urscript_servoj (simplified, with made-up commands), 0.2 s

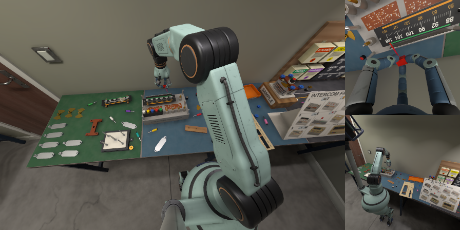R joints -22 44 71 -6 63 -22, 572 209 164, 0 -7 -100, 70 72 -5, 16, tips 0 -17 146, 13 8 146, -14 8 146. Torso joints 318. Base. Head -5 60. Camera 35 204 713, 50 -4 -87, -9 -100 0
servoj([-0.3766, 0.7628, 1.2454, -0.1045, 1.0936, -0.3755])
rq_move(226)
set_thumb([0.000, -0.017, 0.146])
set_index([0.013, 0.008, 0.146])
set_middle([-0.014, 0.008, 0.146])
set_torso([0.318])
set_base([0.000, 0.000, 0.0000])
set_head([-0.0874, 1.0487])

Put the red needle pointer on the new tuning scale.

servoj([-0.4382, 0.7987, 1.2152, -0.0728, 1.0986, -0.1207])
rq_move(252)
set_thumb([0.000, -0.009, 0.143])
set_index([0.006, 0.003, 0.142])
set_middle([-0.004, 0.001, 0.141])
set_head([-0.0903, 1.0458])
